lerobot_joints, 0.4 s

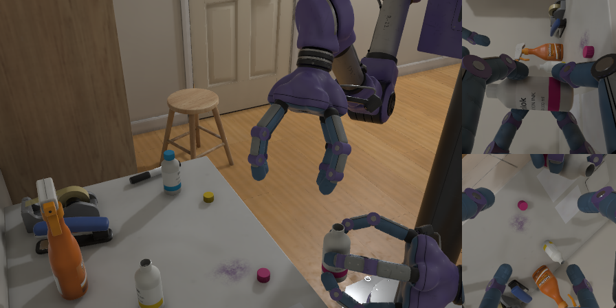R joints 32 -7 104 50 -134 70, 699 -187 196, 50 13 -86, 83 -33 44, 137, tips 0 -83 179, 75 0 179, 0 74 179, -72 0 179. L joints 32 -7 54 109 -78 -26, 745 -74 104, 34 -94 2, -68 -26 -69, 50, tips 0 36 177, 34 3 176, -4 -34 177, -35 -2 177. Camera 1252 100 623, -68 -51 -53, -60 80 -1
{"right_j1.pos": 32.2, "right_j2.pos": -6.9, "right_j3.pos": 103.9, "right_j4.pos": 50.0, "right_j5.pos": -134.1, "right_j6.pos": 69.7, "right_grip.pos": 70, "right_thumb_x.pos": 0.0, "right_thumb_y.pos": -83.2, "right_thumb_z.pos": 179.0, "right_index_x.pos": 75.2, "right_index_y.pos": -0.1, "right_index_z.pos": 179.1, "right_middle_x.pos": -0.2, "right_middle_y.pos": 73.8, "right_middle_z.pos": 179.0, "right_ring_x.pos": -72.1, "right_ring_y.pos": 0.1, "right_ring_z.pos": 178.8, "left_j1.pos": 31.5, "left_j2.pos": -7.4, "left_j3.pos": 54.2, "left_j4.pos": 109.0, "left_j5.pos": -78.1, "left_j6.pos": -26.4, "left_grip.pos": 26, "left_thumb_x.pos": 0.0, "left_thumb_y.pos": 35.6, "left_thumb_z.pos": 177.0, "left_index_x.pos": 34.0, "left_index_y.pos": 2.6, "left_index_z.pos": 176.5, "left_middle_x.pos": -3.8, "left_middle_y.pos": -34.1, "left_middle_z.pos": 177.1, "left_ring_x.pos": -34.5, "left_ring_y.pos": -2.5, "left_ring_z.pos": 176.6}

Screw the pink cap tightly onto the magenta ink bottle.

{"right_j1.pos": 30.4, "right_j2.pos": -7.0, "right_j3.pos": 101.3, "right_j4.pos": 44.9, "right_j5.pos": -130.0, "right_j6.pos": 34.4, "right_grip.pos": 53, "right_thumb_x.pos": 0.0, "right_thumb_y.pos": -67.0, "right_thumb_z.pos": 179.0, "right_index_x.pos": 55.8, "right_index_y.pos": -0.1, "right_index_z.pos": 179.1, "right_middle_x.pos": -0.2, "right_middle_y.pos": 54.7, "right_middle_z.pos": 179.0, "right_ring_x.pos": -52.8, "right_ring_y.pos": 0.1, "right_ring_z.pos": 178.8, "left_j1.pos": 31.6, "left_j2.pos": -7.3, "left_j3.pos": 54.0, "left_j4.pos": 109.3, "left_j5.pos": -78.2, "left_j6.pos": -26.6, "left_grip.pos": 18, "left_thumb_x.pos": -1.0, "left_thumb_y.pos": 16.6, "left_thumb_z.pos": 168.0, "left_index_x.pos": 9.0, "left_index_y.pos": -16.2, "left_index_z.pos": 162.4, "left_middle_x.pos": 16.2, "left_middle_y.pos": -8.1, "left_middle_z.pos": 163.1, "left_ring_x.pos": -10.5, "left_ring_y.pos": 15.4, "left_ring_z.pos": 163.6}
